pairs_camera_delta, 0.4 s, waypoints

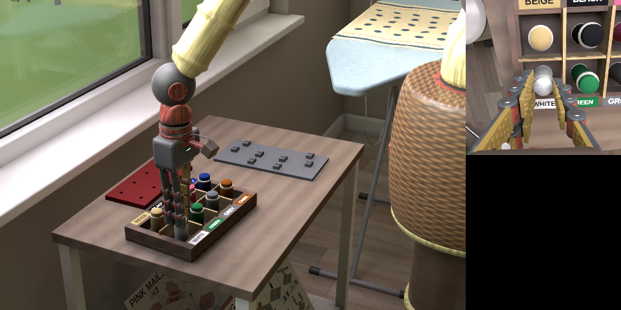R -106 118 1393, 1 90 45, 52 -39 76, 23. Camera 1541, -1 -90 -44

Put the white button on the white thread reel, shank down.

position x=+0 y=+0 z=+0 rotation rx=+0.0 ry=-0.1 rz=+0.1 grip=+14
